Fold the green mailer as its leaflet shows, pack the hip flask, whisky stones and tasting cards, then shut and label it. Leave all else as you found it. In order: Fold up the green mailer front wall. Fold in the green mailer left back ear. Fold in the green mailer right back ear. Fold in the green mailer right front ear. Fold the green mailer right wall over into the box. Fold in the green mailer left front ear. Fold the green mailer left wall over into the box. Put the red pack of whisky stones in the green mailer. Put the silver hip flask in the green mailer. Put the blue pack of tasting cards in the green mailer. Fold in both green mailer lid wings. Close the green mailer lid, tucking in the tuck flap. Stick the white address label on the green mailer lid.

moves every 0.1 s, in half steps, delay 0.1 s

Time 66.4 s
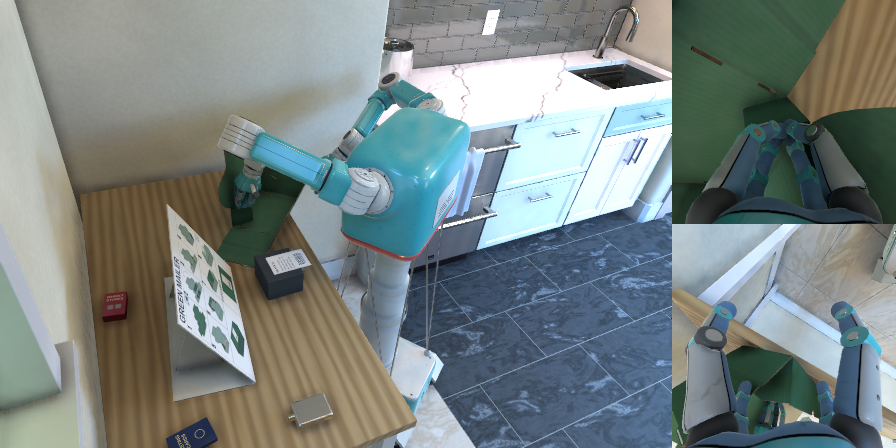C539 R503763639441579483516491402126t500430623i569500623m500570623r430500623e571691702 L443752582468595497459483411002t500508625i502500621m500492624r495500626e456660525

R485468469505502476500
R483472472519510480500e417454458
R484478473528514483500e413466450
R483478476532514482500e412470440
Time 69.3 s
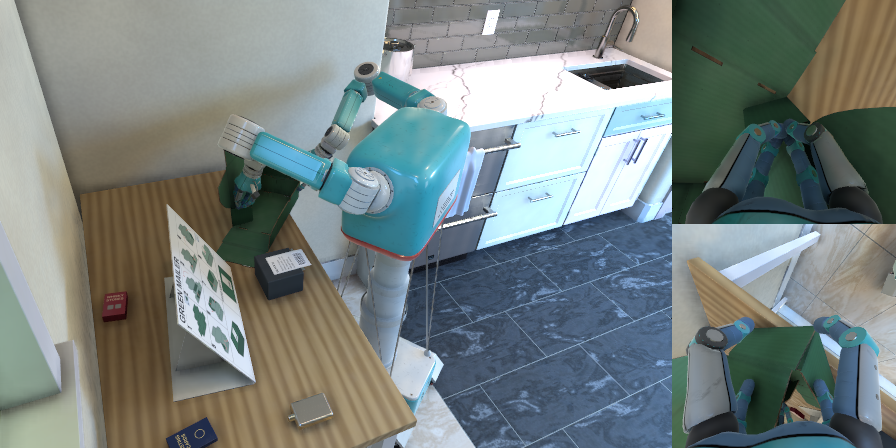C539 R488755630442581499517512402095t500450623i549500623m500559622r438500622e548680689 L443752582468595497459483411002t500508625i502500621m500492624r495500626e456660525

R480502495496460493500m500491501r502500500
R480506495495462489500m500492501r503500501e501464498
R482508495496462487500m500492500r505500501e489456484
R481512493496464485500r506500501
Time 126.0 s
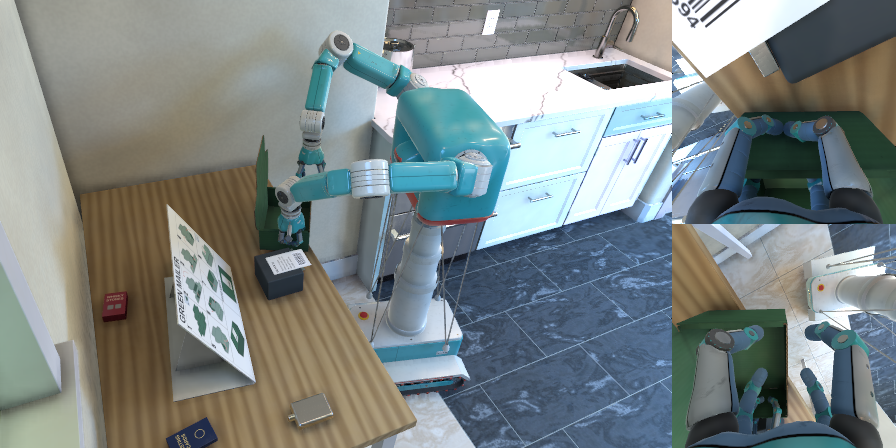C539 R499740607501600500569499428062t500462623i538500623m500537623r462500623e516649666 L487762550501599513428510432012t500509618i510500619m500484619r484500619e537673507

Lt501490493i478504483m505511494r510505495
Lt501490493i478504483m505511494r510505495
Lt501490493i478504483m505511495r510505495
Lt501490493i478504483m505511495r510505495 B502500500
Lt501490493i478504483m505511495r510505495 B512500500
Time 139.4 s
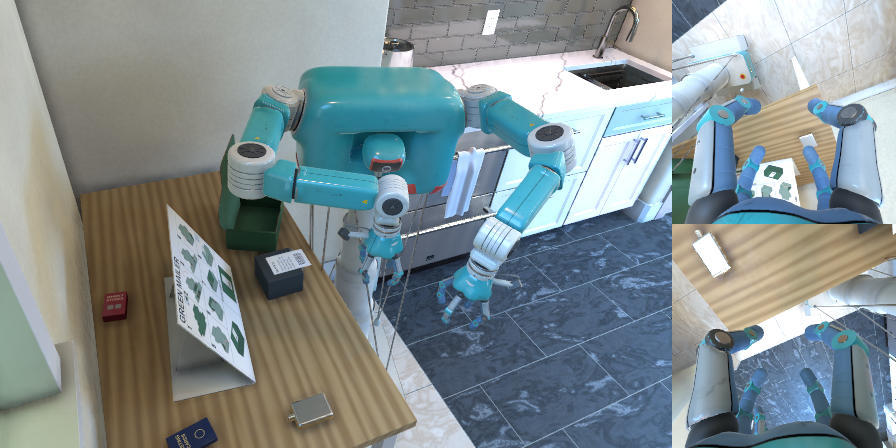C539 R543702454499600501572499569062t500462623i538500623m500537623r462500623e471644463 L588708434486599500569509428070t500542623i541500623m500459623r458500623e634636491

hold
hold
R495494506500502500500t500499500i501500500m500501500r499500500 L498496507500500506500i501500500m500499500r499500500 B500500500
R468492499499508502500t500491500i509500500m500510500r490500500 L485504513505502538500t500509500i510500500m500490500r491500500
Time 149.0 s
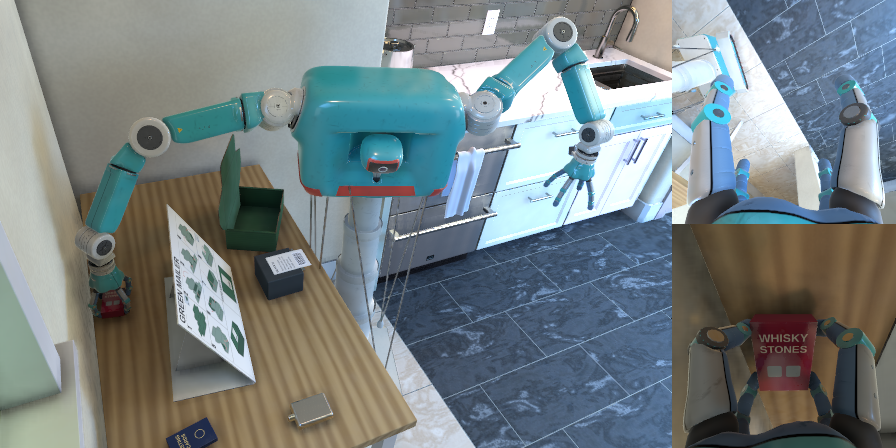C539 R371763483500600501587500451079t500453623i545500623m500545623r454500623e401654521 L699712561500600500576500565126t500573623i573500623m500427623r427500623e666610604

R502402501499498502500
R505394503498498507500
R505388503498500507500m499483498
R507390504498500507500m499483498
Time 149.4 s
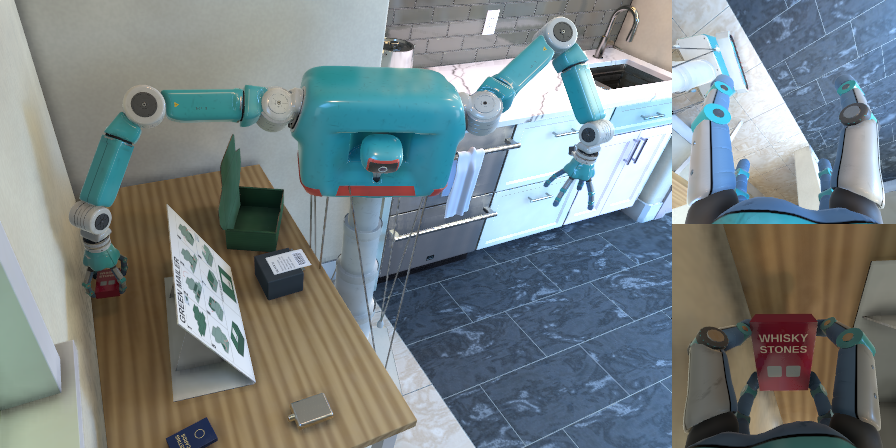C539 R371745483497600500587502451079t500453623i545500623m500545623r454500623e400641528 L699712561500600500576500565126t500573623i573500623m500427623r427500623e666610604

R507388504498500507500m499483498
R509390504498500507500m498483498
R509390504498500507500m498483498
R509392504498500509500m498483498
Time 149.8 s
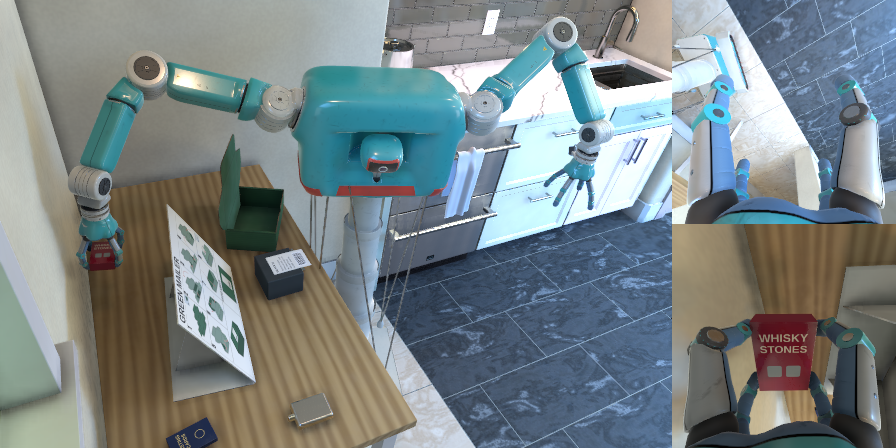C539 R373719484491600498587507451079t500453623i545500623m500545623r454500623e401625543 L699712561500600500576500565126t500573623i573500623m500427623r427500623e666610604

R513392502498498509500m498483498e507478552
R522396498498496507500m498482498e507484546
R544414487499488504500m498482498
R568436476501480504500m498483497
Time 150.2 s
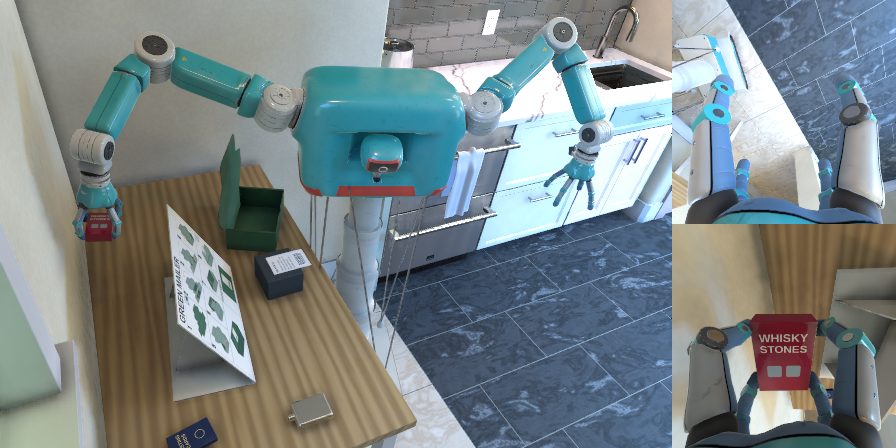C539 R377697484485599496587511452079t500453623i545500623m500545623r454500623e402621553 L699712561500600500576500565126t500573623i573500623m500427623r427500623e666610604

R587462462502472501500m498483497
R596484458504470499500m498483497
R598494457503470497500m498483497
R598496457503468497500m497483498
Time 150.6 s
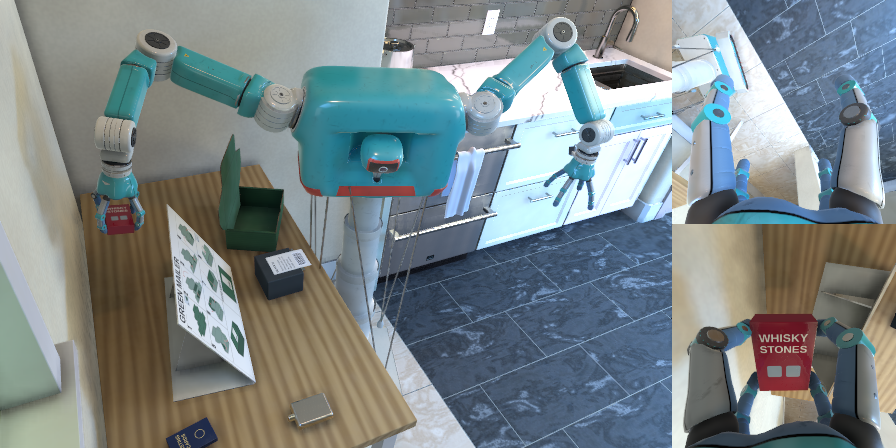C539 R393690477485599495594512468078t500453623i545500623m500545623r454500623e402621550 L699712561500600500576500565126t500573623i573500623m500427623r427500623e666610604

R598496457503468497500m497483498
R600496456503470497500m497483498
R598496457503470497500m497483497
R597498459503470497500m497483497
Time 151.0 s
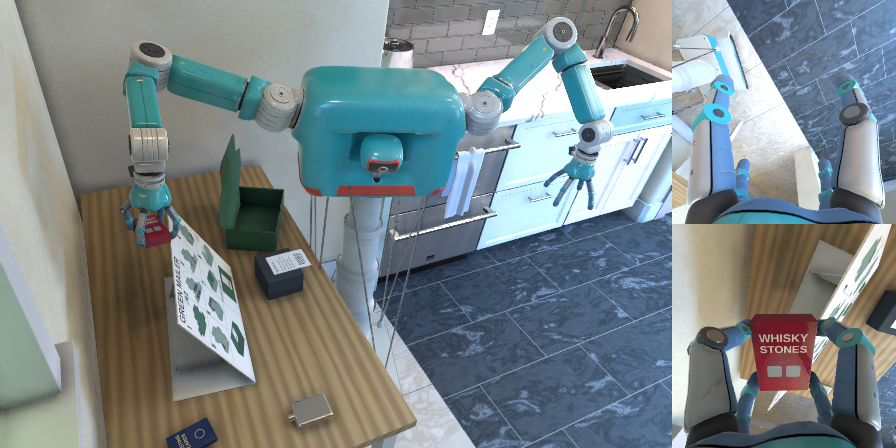C539 R414690467488599494599511491079t500453623i545500623m500545623r454500623e402624539 L699712561500600500576500565126t500573623i573500623m500427623r427500623e666610604

R598498465502470499500m497483497
R602498472502470499500m497483498e517512428
R604500478503470497500m497483498
R604504484503470497500i485500498m497483497
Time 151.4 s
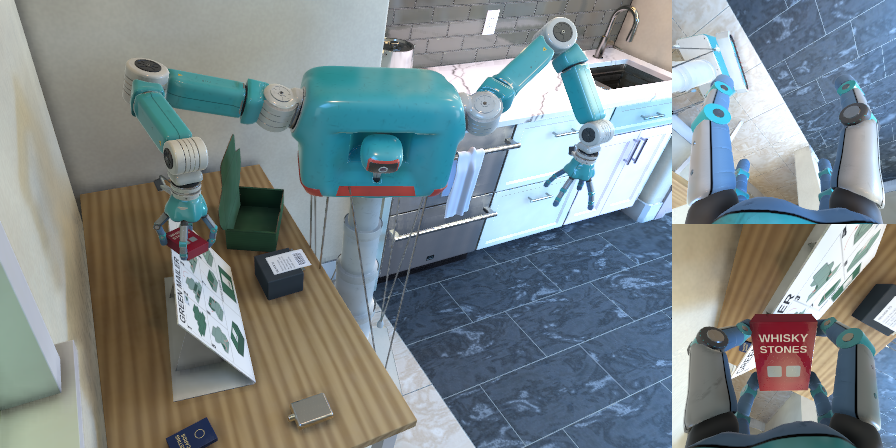C539 R439690458491599494598510517079t500453623i545500623m500545623r454500623e405628519 L699712561500600500576500565126t500573623i573500623m500427623r427500623e666610604

R604508493503470497500m497483497
R604508501503470497500m497483497
R604510507501472498500m497483497
R606510513501474498500m497483497e540512436
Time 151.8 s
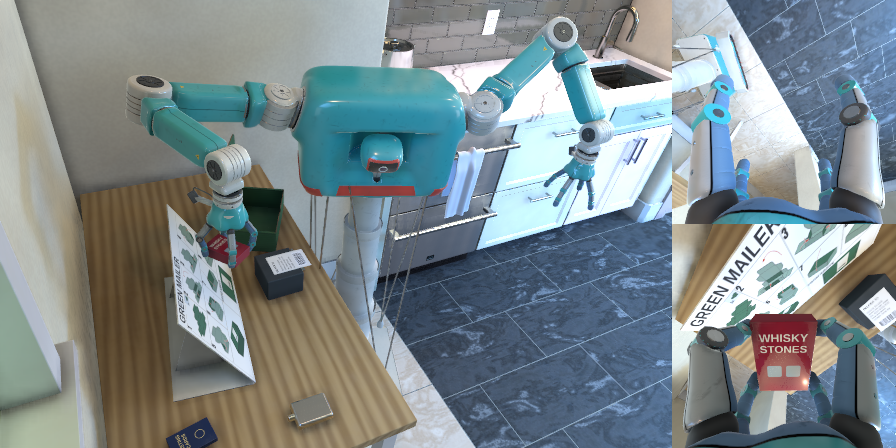C539 R462693457494600495592507538078t500453623i545500623m500545623r454500623e411633505 L699712561500600500576500565126t500573623i573500623m500427623r427500623e666610604

R603512518504474499500m496483497e547510434
R602514522504474499500m496483497
R603516524503476497500m496483497
R601514525501476498500m496483497
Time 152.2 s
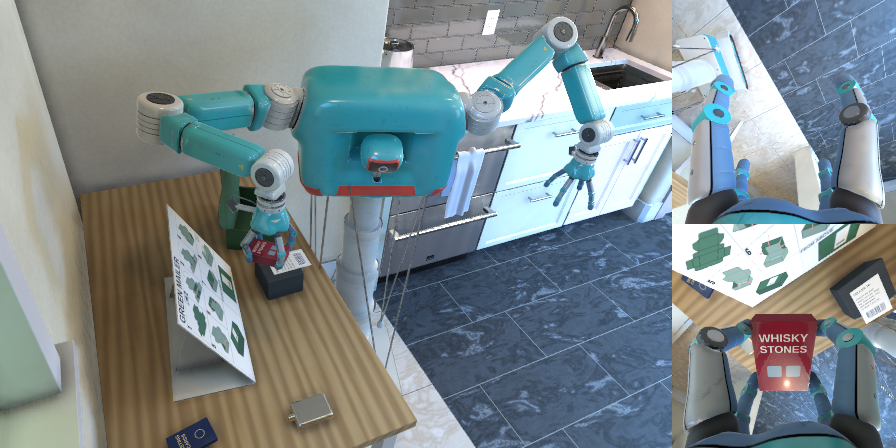C539 R481696460496600496584506554078t500453623i545500623m500545623r454500623e420634494 L699712561500600500576500565126t500573623i573500623m500427623r427500623e666610604

R603514526501474498500m496483497
R603514526503474497500m496483497
R601514525504476499500m496483497r519500497e585512448
R598514523502476499500m496483497
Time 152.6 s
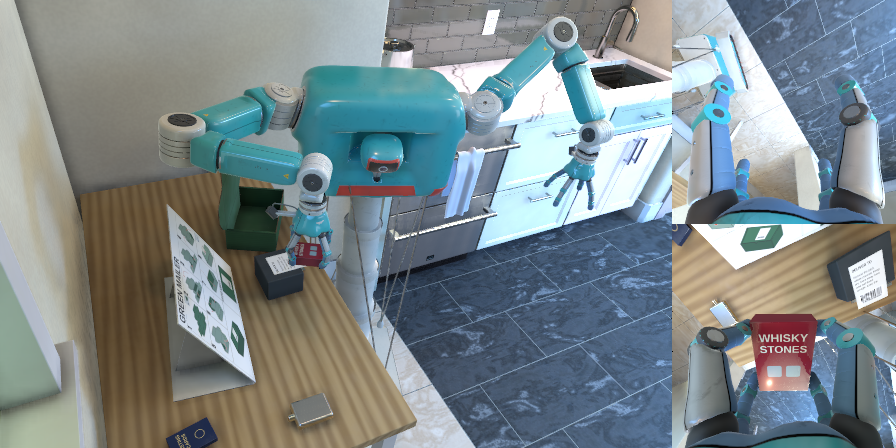C539 R504700465498600498573503568078t500453623i545500623m500545623r454500623e435639481 L699712561500600500576500565126t500573623i573500623m500427623r427500623e666610604

R601514525501476498500m496483497
R603514524503476497500i486500498m496483497r518500497
R603516524503474497500m496483497
R597514524501476498500m496483498r518500498
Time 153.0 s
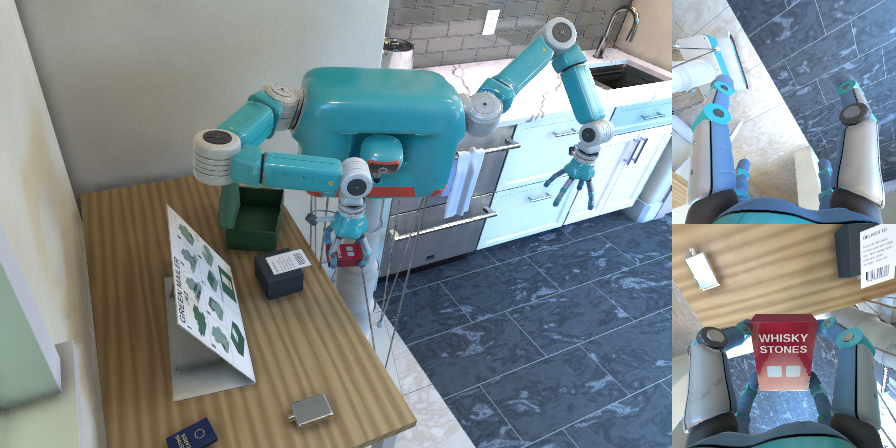C539 R529704470499600500557501582078t500453623i545500623m500545623r454500623e460644470 L699712561500600500576500565126t500573623i573500623m500427623r427500623e666610604

R559506516501486498500m496483498 L501498502
R521500506m496483498
Rm496483497
Rm496482497r518500497
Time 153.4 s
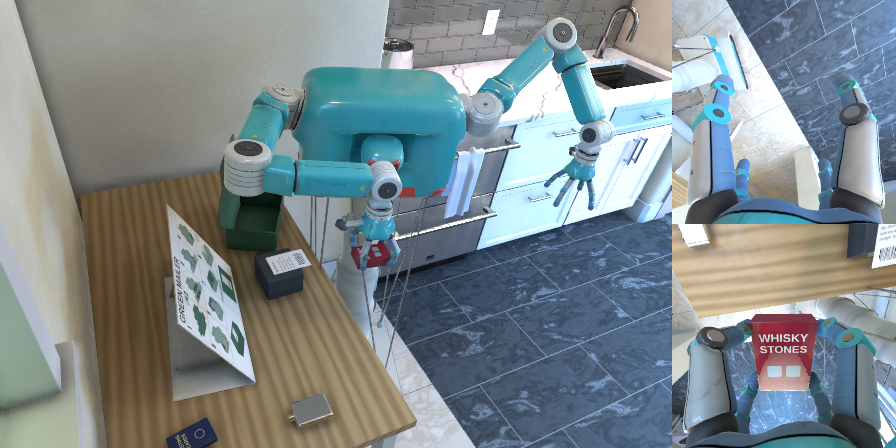C539 R540706473500600501550499587079t500454623i545500623m500545623r454500623e467645469 L699712561500600500576500565126t500573623i573500623m500427623r427500623e666610604

Rm496482497
Rm496483497
R494496502m496483497 L496498501 B499502497
Rm496483497 B496502486
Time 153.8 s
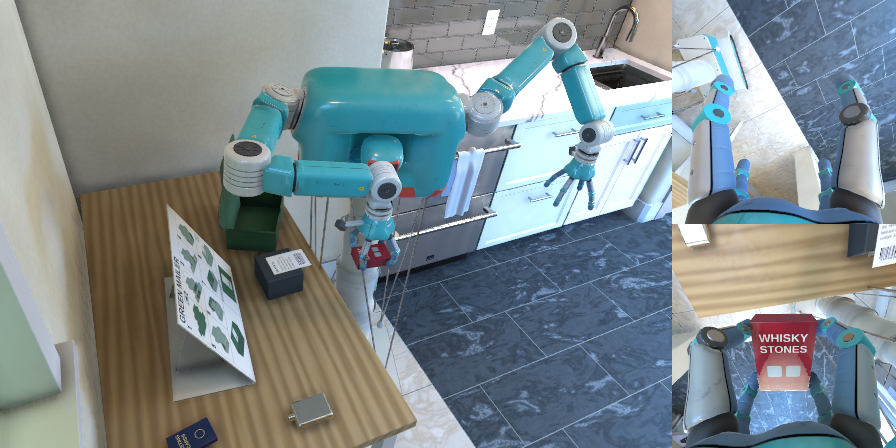C539 R539706473501600501550499587078t500453623i545500623m500545623r454500623e467645469 L699712561500600500576500565126t500573623i573500623m500427623r427500623e666610605

Rm496483497 B493502470
Rm496483497 L500498500 B489501457
Rm495483497 B486500447
R498498499m495483497 B484499436
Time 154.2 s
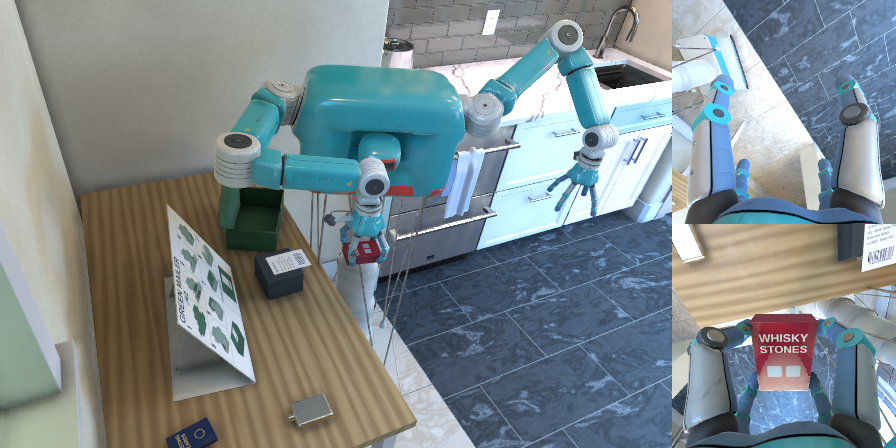C539 R532706477501600501557499582078t500453623i545500623m500545623r454500623e460645478 L699712552500600500581500559126t500573623i573500623m500427623r427500623e669610598

Rm495483497 B484498430
Ri487500498m495483497 L500498500 B484497427
Rm495483497 L499498498 B485496427
Rm495483497 B486494430
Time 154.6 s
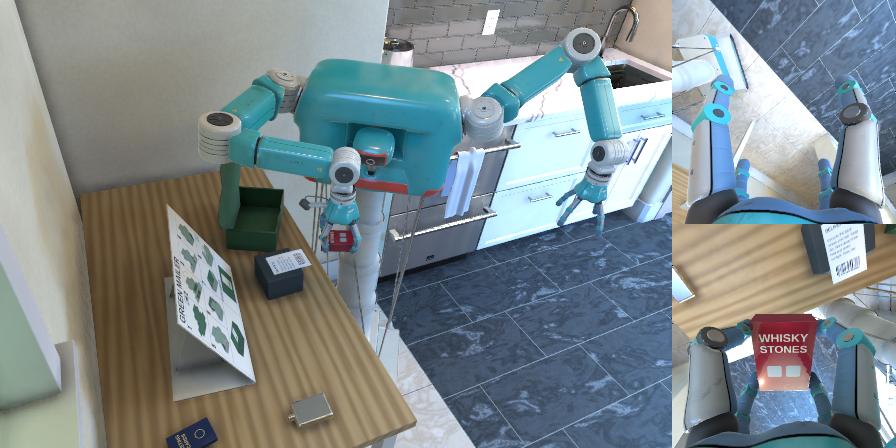C539 R516706489501600500572499569078t500454623i545500623m500545623r454500623e445645508 L694712528500600500591500541126t500573623i573500623m500427623r427500623e676610576

Rm495483497 B489493437
Rm495483497 B491492446
Rm495483497 L500498500 B494491461
R500496500501500502500m495483497 L501498502 B497490476
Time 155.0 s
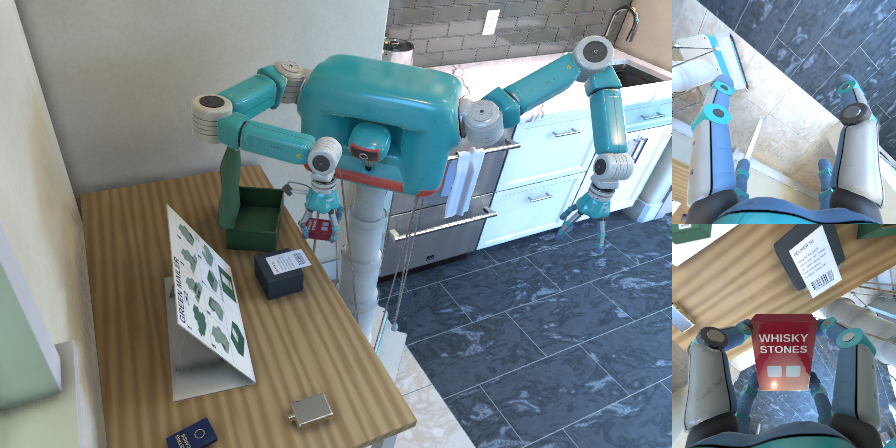C539 R506706497501600500581499559078t500454623i545500623m500545623r454500623e439645525 L688712512500600500596500528126t500573623i573500623m500427623r427500623e677610564

R502496499m495483498r517500498
Rm495483498 L502498501
Rm495483497
Rm495482497r518500497
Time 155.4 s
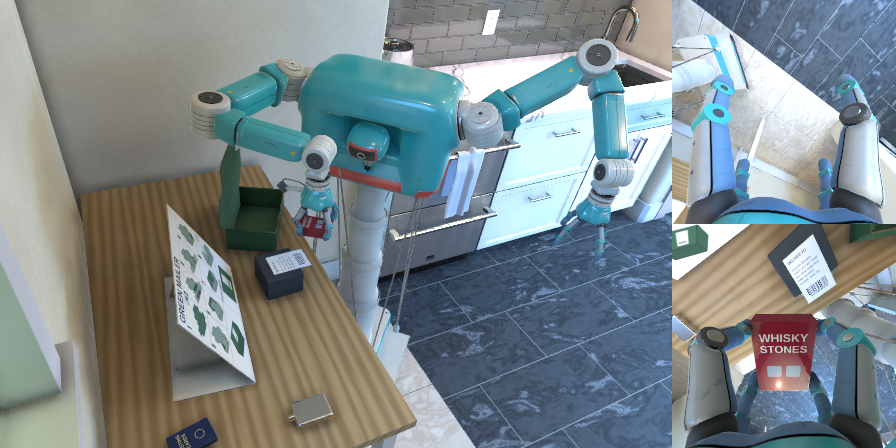C539 R504706498500600501583500556078t500454623i545500623m500545623r454500623e439645527 L687712507500600500597500525126t500573623i573500623m500427623r427500623e677610561

Rm495482497
Rm495483497
Rm495483498
Rm495483498
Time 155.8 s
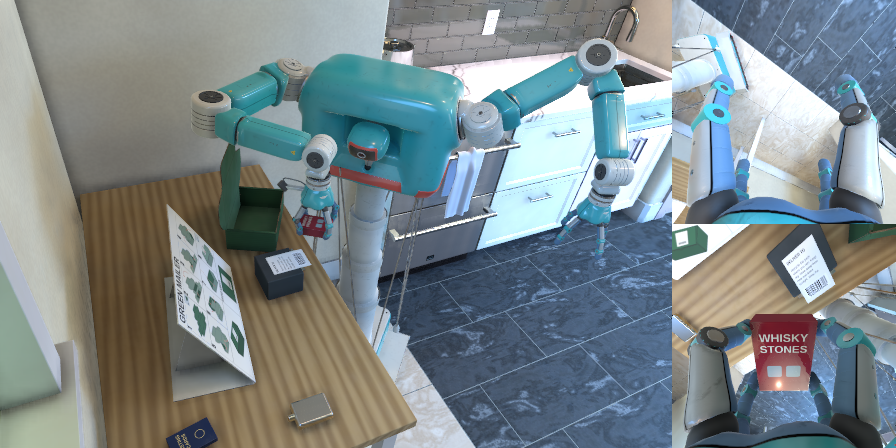C539 R504706499500600501583500556078t500454623i545500623m500545623r454500623e439645527 L687712508500600500597500525126t500573623i573500623m500427623r427500623e677610562

Rm495483498
Rm495482497 B500500499
Rm495482497 B500500496
Rm495482497 B500500490
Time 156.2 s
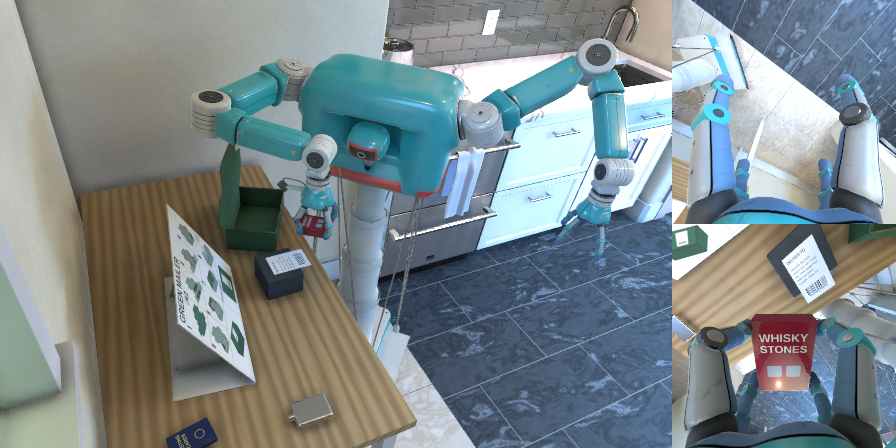C539 R505706499500600501583500556079t500454623i545500623m500545623r454500623e438645527 L687712508500600500597500525126t500573623i573500623m500427623r427500623e677610561

Rm495482498 B499500482
Ri488500499m495482498 B499499474
Rm495482498 L501498502 B498499467
R498498501m494482497 B498498461
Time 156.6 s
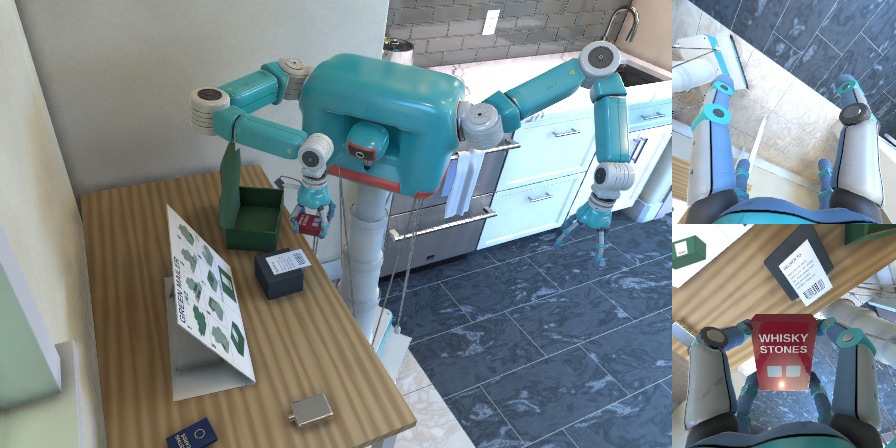C539 R501706502500600500586500551078t500454623i546500623m500545623r454500623e436645534 L684712500500600500598500520126t500573623i573500623m500427623r427500623e676610553

Rm494482497 B498498453
Rm494482497 B498497446
Rt499510499m494483497 L500498500 B497496441
Rt499510499m494483497 B496495435
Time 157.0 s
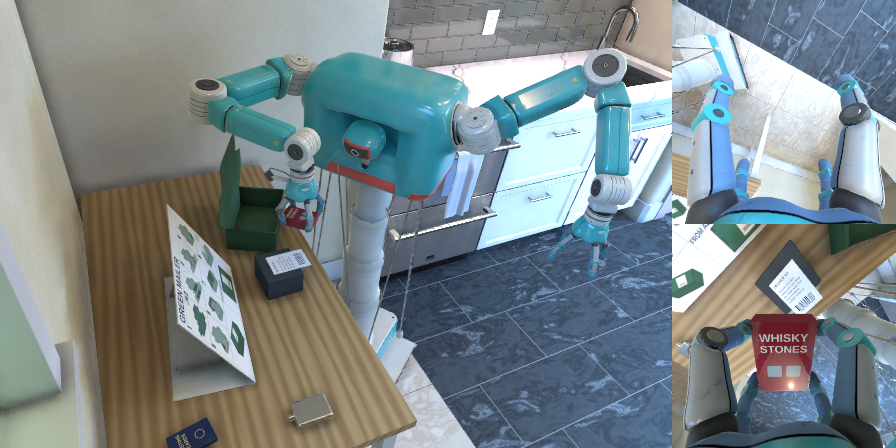C539 R493706508500600501591500541078t500454623i546500623m500545623r454500623e433645546 L675712486500600500600500509126t500573623i573500623m500427623r427500623e673610540

Rt499510499m494483497 L499498498 B496494430
R498496501t499510499m494483497 B496492424
Rt499510499m494483497 L498498499 B495491420
Rt499510499m494483497 B494490416
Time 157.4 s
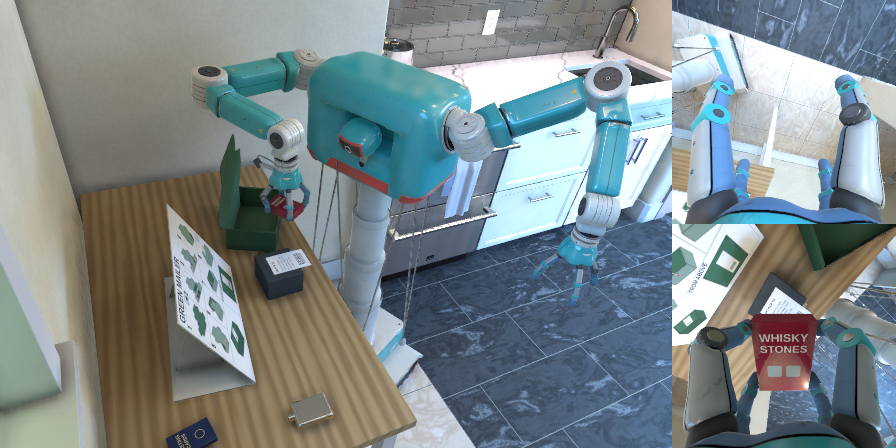C539 R481706521500600501598500521078t500454623i546500623m500545623r454500623e430645575 L653712461500600500599500487126t500573623i573500623m500427623r427500623e663610511

R502496501t499510499m494483497 B494488413
Rt499510499m494483498r517500498 B494486412
R498498501t499510499m494483498 L498496501 B494484410
Rt499510499m494483497 B494482409
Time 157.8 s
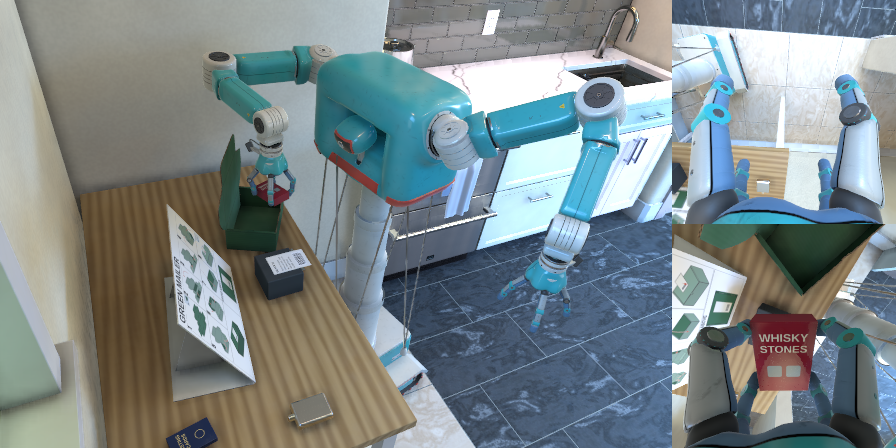C539 R471706538500600500600500497078t500454623i546500623m500545623r454500623e435645603 L624712439500600500593500464126t500573623i573500623m500427623r427500623e644610485

Rt499510499m494482497r518500497 L500498500 B493480410
Rt499510499m494482497 B493478414
Rt499510499m494483497 B493476412
Rt499510499m494483498 B494473412
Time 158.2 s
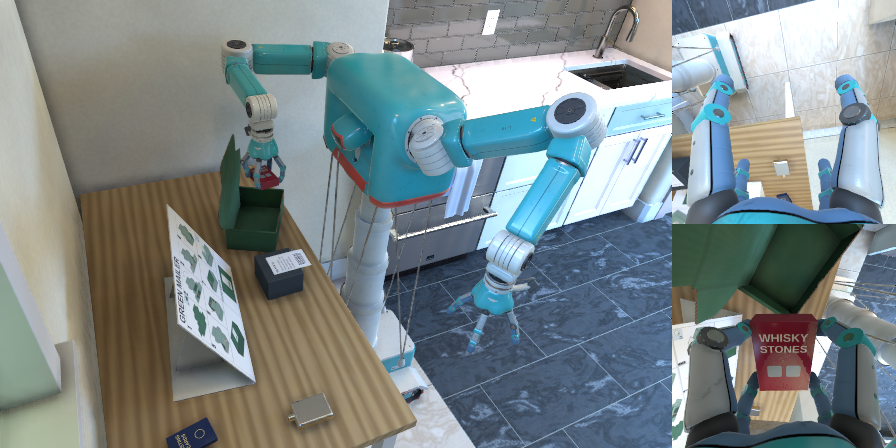C539 R465706556500600500597500476078t500454623i546500623m500545623r454500623e442645624 L594712425500600500583500445126t500573623i573500623m500427623r427500623e627610469

Rt499510499m494483498r517500498 B494472413
Rt499510499m494483498 B496470415
Rt499510499m494482497r518500497 L502498501 B497468416
Rt499510499m494482497 B499466419
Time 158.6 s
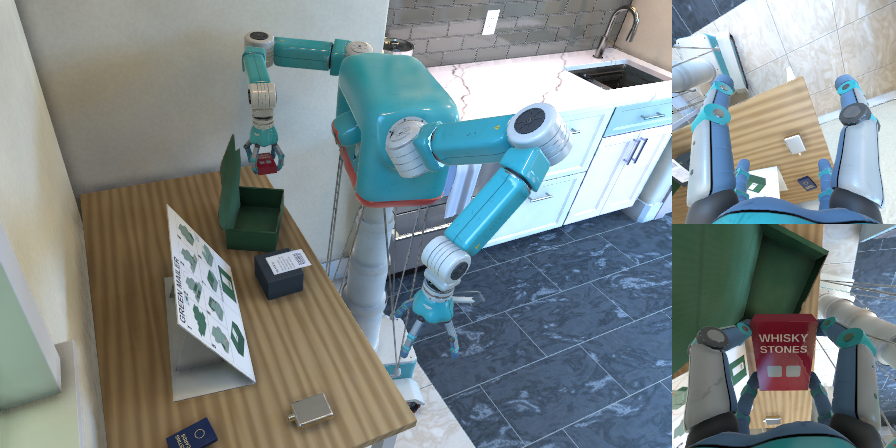C539 R465706577500600500588500452078t500454623i546500623m500545623r454500623e461645651 L556712419500600500567500426126t500573623i573500623m500427623r427500623e597610451

Rt499510499m494482497 B501465424
Rt499510499m494482497 B503464428
Rt499510499m494483498r517500498 B503463444
Rt499510499m494483498 L502498499 B503463458
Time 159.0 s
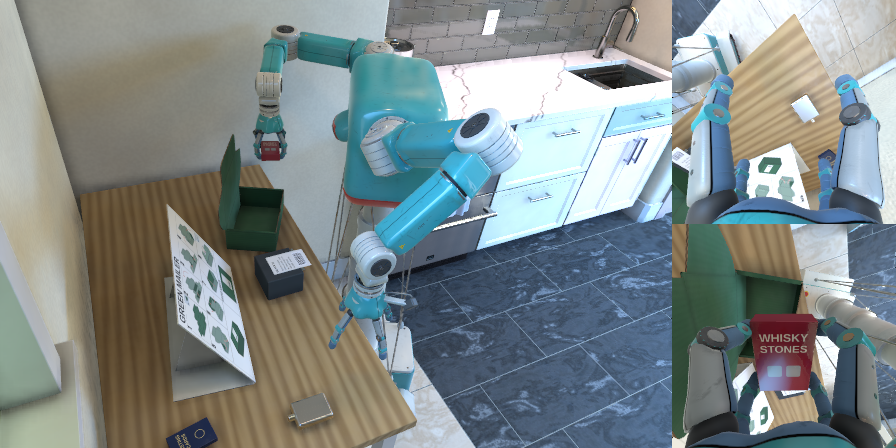C539 R467706593500600500577500436078t500454623i546500623m500545623r454500623e476645665 L527712421500600500551500414126t500573623i573500623m500427623r427500623e575610445

Rt499510499m494483497 B503462463
Rt499510499m494482497r518500497 B502460469
Rt499510499m494482497 B502459477
Rt499510499m494483497 L504498499 B502459475
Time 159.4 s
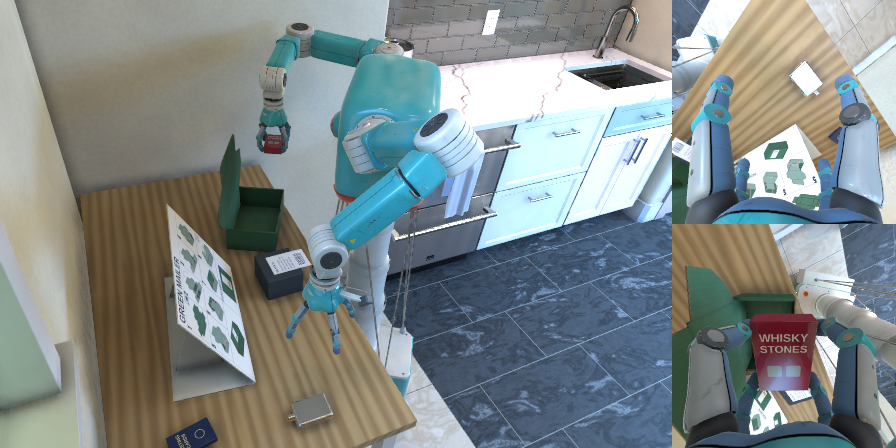C539 R469706603501600500569499428078t500454623i546500623m500545623r454500623e487645673 L508712424500600500541500409126t500573623i573500623m500427623r427500623e557610443

Rt499510499m494483498 B502458484
Rt499510499m494483498r517501498 B502458496
Rt499510499m494483498
Rt499510499m494482497r518501497 L504498499
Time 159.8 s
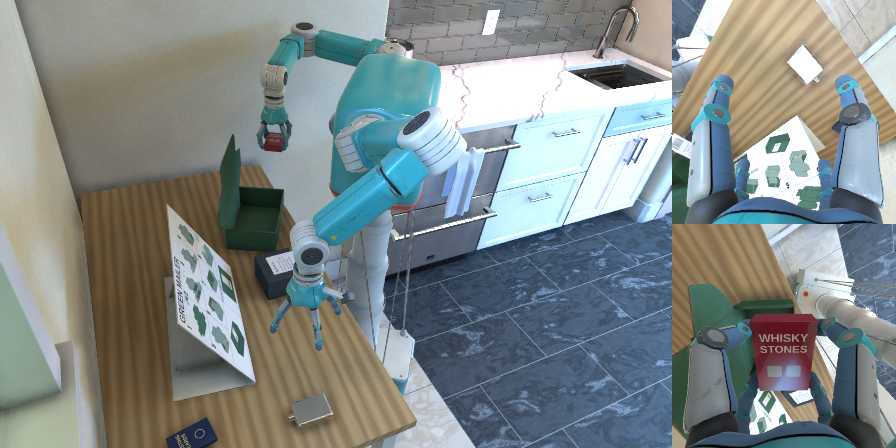C539 R469706606501600500566500425078t500454623i546500623m500545623r454500623e490645675 L501712426500600500537500407126t500573623i573500623m500427623r427500623e553610443

Rt499510499m494482497
Rt499510499m494482497
R499498498t499510499m494483497
Rt499510499m494483497
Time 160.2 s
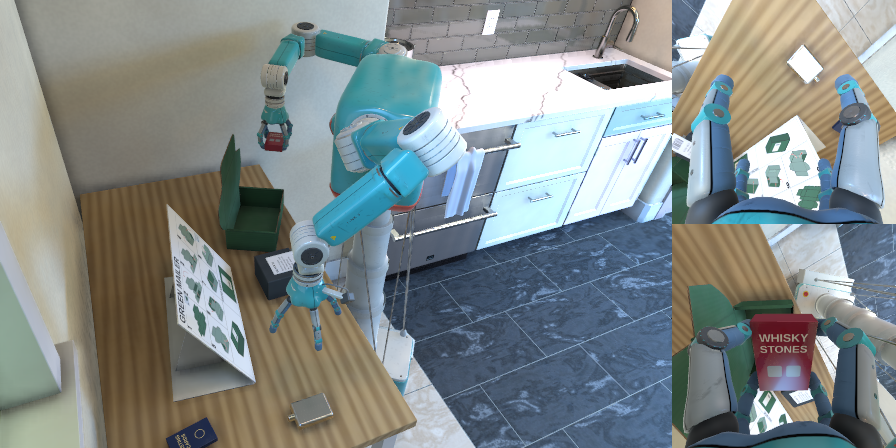C539 R470706606501600500566500425078t500454623i546500623m500545623r454500623e490645675 L501712426500600500537500407126t500573623i573500623m500427623r427500623e553610443

R502496499t499510499m494483498r517501498
Rt499510499m494483498
Rt499510499m494483498
Rt499510499m494482497r518501497 B500500500
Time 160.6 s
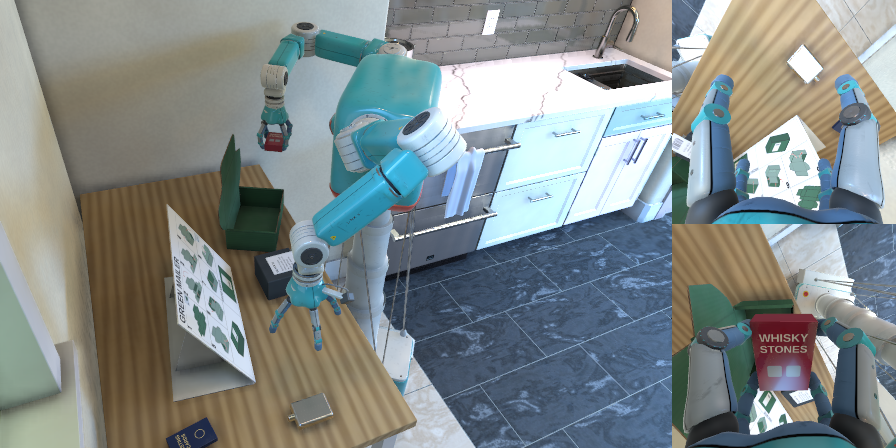C539 R470706606501600500566500425078t500454623i546500623m500545623r454500623e489645675 L501712426500600500537500407126t500573623i573500623m500427623r427500623e553610443

R502502499t499510499m494482497r518501497 L502502499
R502512501t499510499m494482497r518501497e501528502 L502512499e488504501
R501524498t499510499m494483497e500550500 L504526499e483514505
R499538498t499510499m494483497e500562500 L502538499e485526504
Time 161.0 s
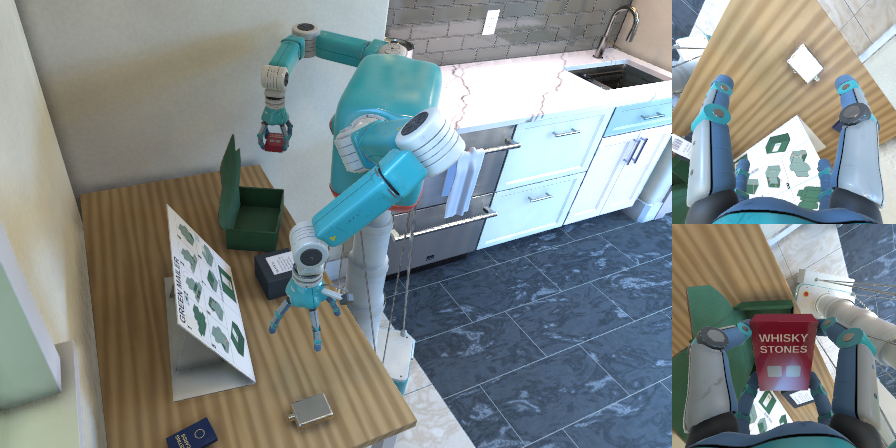C539 R470707606500600500565500424078t500454623i546500623m500545623r454500623e490647675 L501713426500600500537500407126t500573623i573500623m500427623r427500623e552610443

R499546498t499510499m494483498r517501498e500564500 L500548500e482532501
R502548499t499510499i488501499m494483498r517501498e500562500 L502550499e483536499
R502544499t499510499i488501499m494483498r517501498e500556500 L504544501e490538501
R500538500t499510499m494482497r518501497e500550500 L502538501e494538502
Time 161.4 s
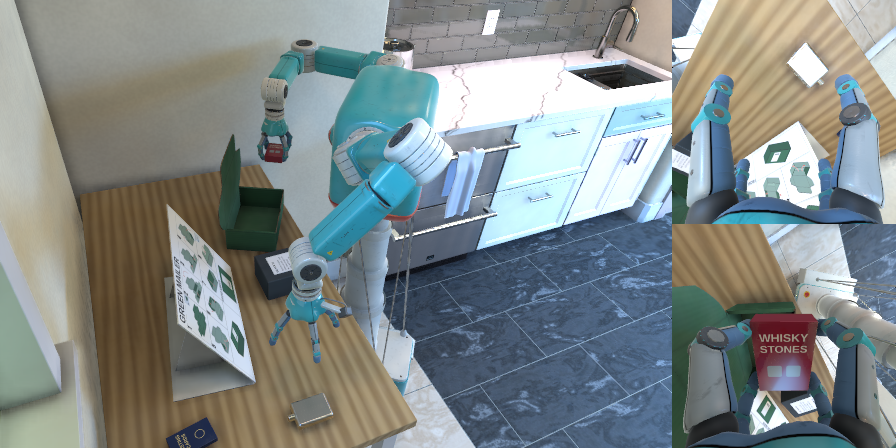C539 R470719606501600500566500425078t500454623i546500623m500545623r454500623e490664675 L501725426500600500537500407126t500573623i573500623m500427623r427500623e548619443

R500536500t499510499m494482497r518501497e500548500 L502538499e494536502
R502534501t499510499m494482497r518501497e498546501 L500536500e494536502
R502536501t499510499m494483497e499546502 L500536500e494536502
R502536499t499510499m494483497e498546501 L500536500e494536502
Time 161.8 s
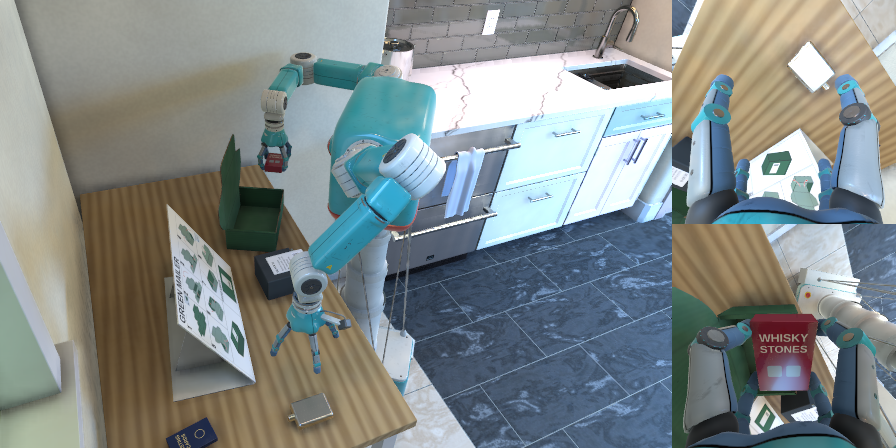C539 R470726606501600500566500425078t500454623i546500623m500545623r454500623e489672675 L501732426500600500537500407126t500573623i573500623m500427623r427500623e547625444

R502536499t499510499m494483497e498548501 L498536501e494538502
R502534499t499510499i488501499m494483498r517501498e498548501 L498536501e494538502
R501536502t499510499i488501499m494483498r517501498e499550502 L502538499e494538502
R501536502t499510499m494483497e498550501 L502538499e495536504
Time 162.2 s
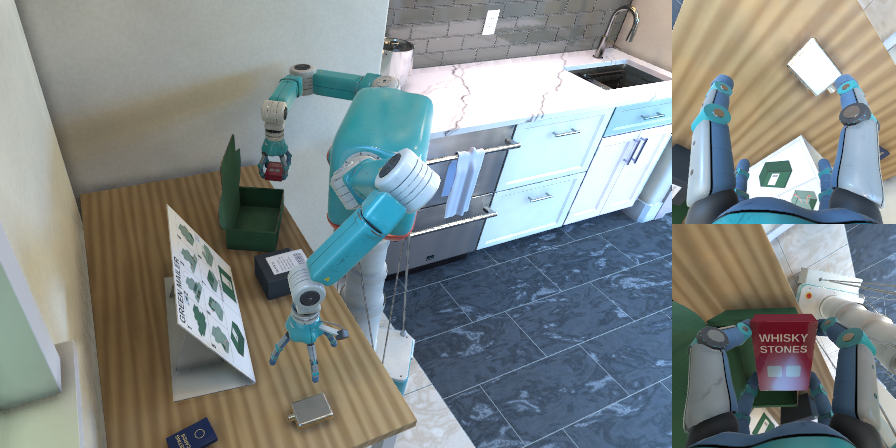C539 R470735606501600500566500425078t500454623i546500623m500545623r454500623e489682675 L501741426500600500537500407126t500573623i573500623m500427623r427500623e546633444

R502532499t499510499m494482497r518501497e498548501 L502534499e497538505
R501522498t499510499m494482497r518501497e496540499 L500522500e504532507
R502510499t499510499m494483497r518501497e498526499 L502510499e504518505
Rt499510499m494483497
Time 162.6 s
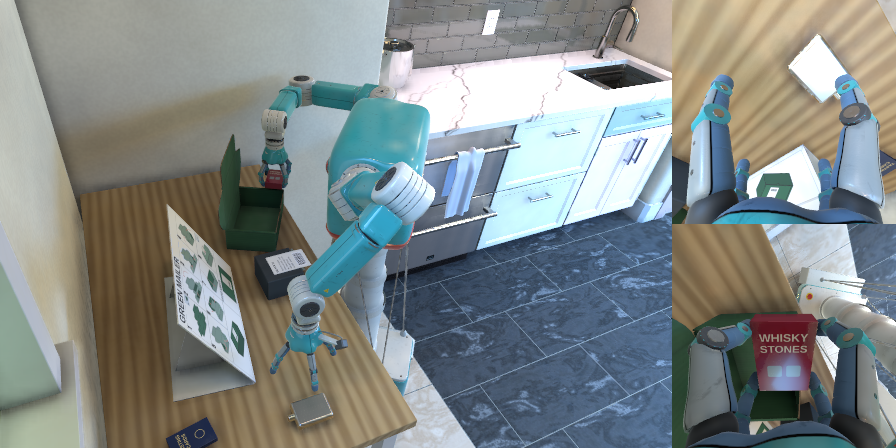C539 R470743606501600500566500425078t500454623i546500623m500545623r454500623e488693675 L501748426500600500537500407126t500573623i573500623m500427623r427500623e546641445

R500496500t499510499i488501499m494483498r517501498
Rt499510499i488501499m494483498r517501498
Rt499510499m494483497r517501497 L500500500
Rt499510499m494482497r518501497
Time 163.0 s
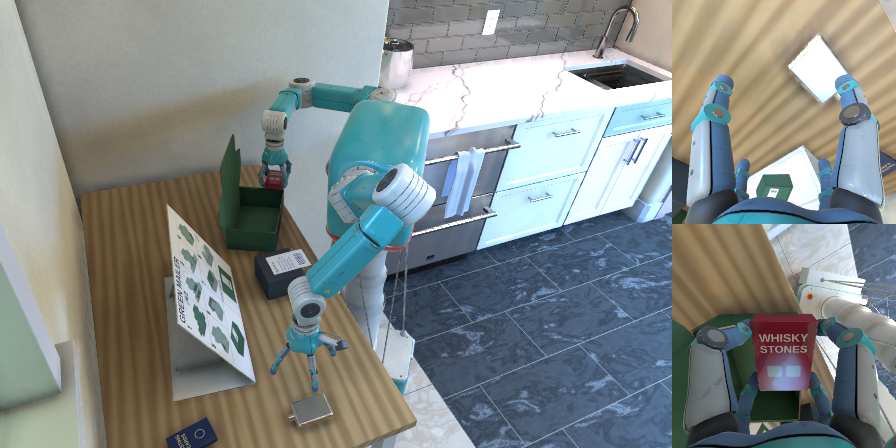C539 R470742606501600500566500425078t500454623i546500623m500545623r454500623e488693675 L501748426500600500537500407126t500573623i573500623m500427623r427500623e546641445

R496500493500518500500t499510499i488501498m494482497r518501497 L505504488500498500500
R487502485500542500500t499510499i488501499m494483498r517501498 L509512474
R482502480500558500500t499510499i488501499m494483498r517501498 L510518464500498500500
R480502481500562500500t499510499i488501499m494483498r517501498 L512520461500496500500
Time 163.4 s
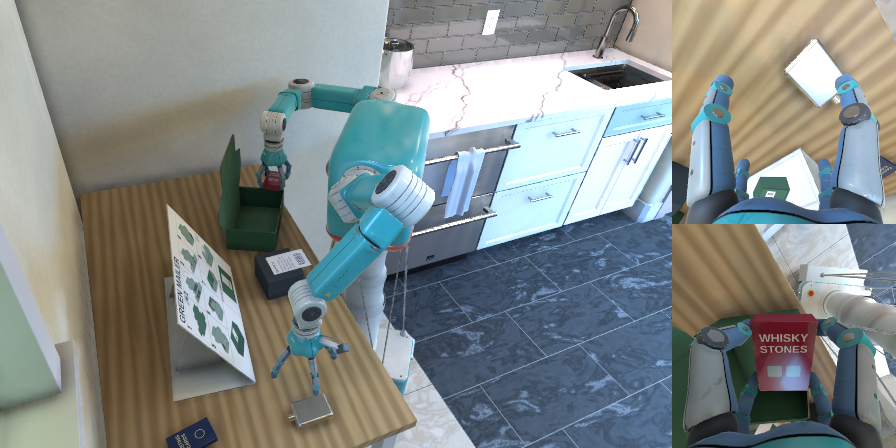C539 R468743604501600500549500413078t500454623i546500623m500545623r454500623e487694673 L502750423500600500538500407126t500573623i573500623m500427623r427500623e545643444

R482502480500560500500t499510499i488501498m494482497r518501497 L512518463500496500500
R482502480500560500500t499510499i488501498m494482497r518501497 L514518463500496500500
R482502480501560502500t499510499i488501498m494482497r518501497 L514518463
R480502481501560502500t499510499i488501499m494483498r517501498 L512516463500498500500
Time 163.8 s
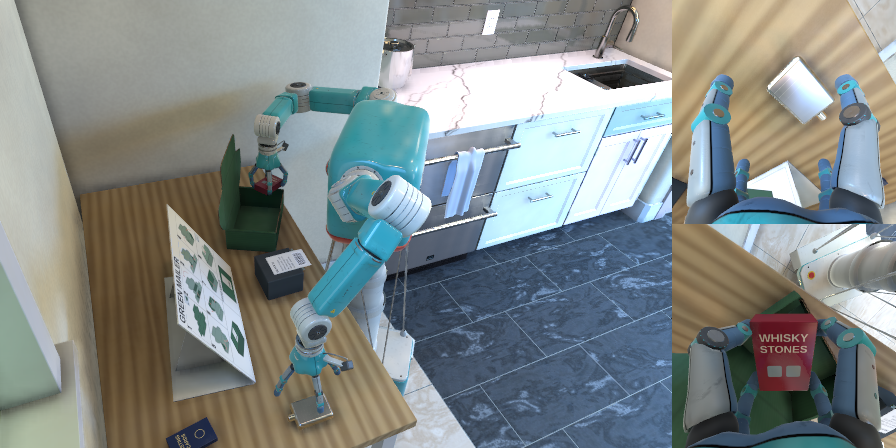C539 R463744600500600500506500400078t500454623i546500623m500545623r454500623e485695668 L505755414500600500540500409126t500573623i573500623m500427623r427500623e544647441

R480502481500560500500t499510499i488501499m494483498r517501498 L507510475500498500500
R482502480500560500500t499510499i488501499m494482497r518501497 L504504491
R482504480500560500500t499510499i488501499m494482497r518501497
R482504480500560500500t499510499i488501499m494482497r518501497 L502498499
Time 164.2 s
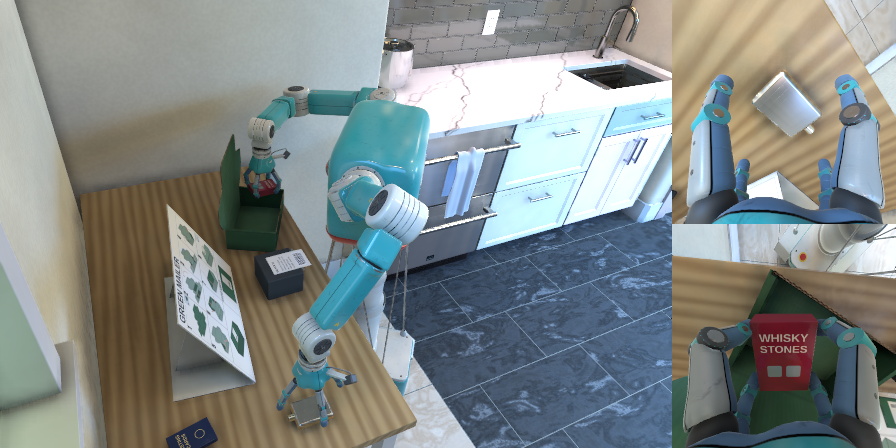C539 R459745596500600500462500407078t500454623i546500623m500545623r454500623e484697663 L506757410500600500541500409126t500573623i573500623m500427623r427500623e543648440

R482514482500558500500t499510499i488501499m494483498r517501498
R485526484500550500500t499510499i488501499m494483498r517501498
R490524488500534500500t499510499i488501499m494483498r518501498
R496510495500514500500t499510499i488501499m494482497r518501497
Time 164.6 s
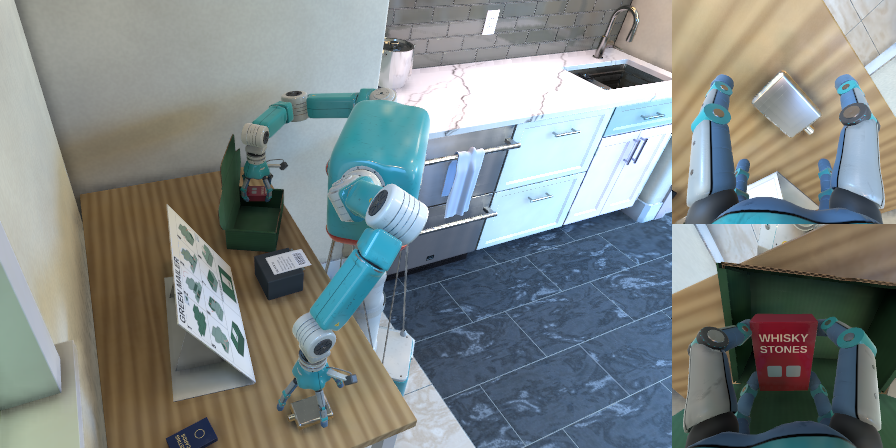C539 R455750592500600500429500429078t500454623i546500623m500545623r454500623e483700658 L506757410500600500541500409126t500573623i573500623m500427623r427500623e543648440

Rt499510499i488501499m494482497r518501497
Ri488501499m494482497r518501497
Ri488501499m494483498r517501498
Ri488501499m494483498r517501498
